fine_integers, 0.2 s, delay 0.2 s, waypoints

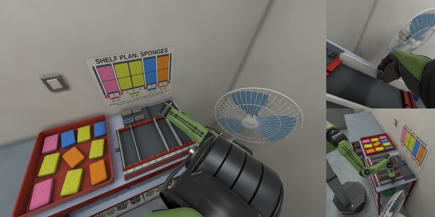R 345 -541 38, -6 -10 -99, -52 -84 12, 0, tips 15 41 124, 24 54 125, 6 56 124, -11 43 56. Base. Head -49 46. Camera 103 -61 716, 46 -52 -72, -75 -66 0
34505,-54059,3823,29129,-8282,-403,0,1490,4146,12361,2428,5404,12502,576,5614,12377,-1076,4282,5578,0,0,0,-8508,7982

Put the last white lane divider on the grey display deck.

34505,-54059,3423,29057,-8245,-436,0,1658,5236,11963,2300,4885,12307,542,5233,12250,-1078,4285,5571,1,0,-2,-8498,7982
